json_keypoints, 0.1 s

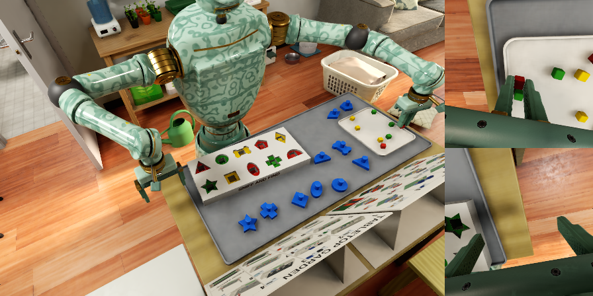R 440 -399 122, 0 0 -100, 1 -100 0, 110. L 582 518 53, 0 1 -100, -25 -97 -1, 15. Base. Camera 959 -399 789, -63 26 -73, 46 88 -9
{"right": {"points": [439.6, -398.5, 241.7, 438.7, -333.8, 121.5, 440.3, -463.8, 121.9]}, "left": {"points": [582.4, 517.1, 173.4, 577.9, 501.0, 53.3, 586.9, 535.3, 53.6]}, "base": [0.0, 0.0, 0.000]}

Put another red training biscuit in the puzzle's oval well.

{"right": {"points": [439.5, -398.6, 241.6, 438.7, -334.0, 121.4, 440.2, -463.9, 121.8]}, "left": {"points": [574.2, 476.4, 187.2, 568.5, 460.7, 67.1, 579.3, 493.2, 67.3]}, "base": [0.0, -0.1, 0.000]}
